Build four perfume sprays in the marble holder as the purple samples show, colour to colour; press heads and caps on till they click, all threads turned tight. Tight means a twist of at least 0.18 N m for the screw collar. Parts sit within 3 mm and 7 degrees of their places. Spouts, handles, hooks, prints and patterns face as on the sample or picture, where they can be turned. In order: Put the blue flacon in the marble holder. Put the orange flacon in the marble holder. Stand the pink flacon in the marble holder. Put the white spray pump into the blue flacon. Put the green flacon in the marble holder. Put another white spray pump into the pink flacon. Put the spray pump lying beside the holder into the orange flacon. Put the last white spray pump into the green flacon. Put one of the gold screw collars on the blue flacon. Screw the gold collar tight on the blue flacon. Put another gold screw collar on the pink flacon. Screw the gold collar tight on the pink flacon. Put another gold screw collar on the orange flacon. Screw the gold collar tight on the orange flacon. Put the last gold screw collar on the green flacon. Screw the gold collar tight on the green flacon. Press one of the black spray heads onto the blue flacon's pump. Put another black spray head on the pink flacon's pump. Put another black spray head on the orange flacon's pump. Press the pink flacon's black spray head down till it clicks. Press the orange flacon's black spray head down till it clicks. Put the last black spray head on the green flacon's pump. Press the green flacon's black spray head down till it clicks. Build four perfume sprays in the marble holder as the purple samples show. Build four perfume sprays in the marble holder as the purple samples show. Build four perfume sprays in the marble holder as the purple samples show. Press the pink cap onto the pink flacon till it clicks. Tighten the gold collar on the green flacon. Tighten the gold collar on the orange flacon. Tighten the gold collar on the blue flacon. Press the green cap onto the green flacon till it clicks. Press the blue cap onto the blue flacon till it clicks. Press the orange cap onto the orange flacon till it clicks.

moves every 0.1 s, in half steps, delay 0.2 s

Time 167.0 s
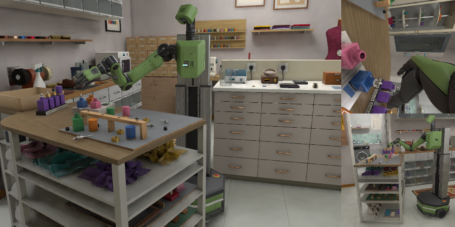C514 R371556658424561522467492406068t515499626i520595627m504568619r490541566e421562734

hold
hold
B504500501
B516500504
B532500509
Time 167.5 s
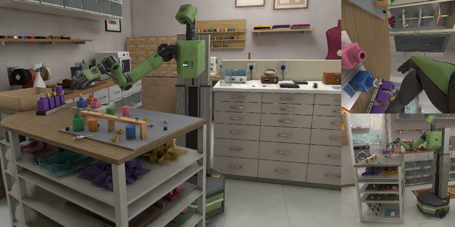C514 R371556658424561522467492406096t515488623i523603625m506606626r490541566e421562734

B546501515
B555501518
B556501517
B551501514
B540500512
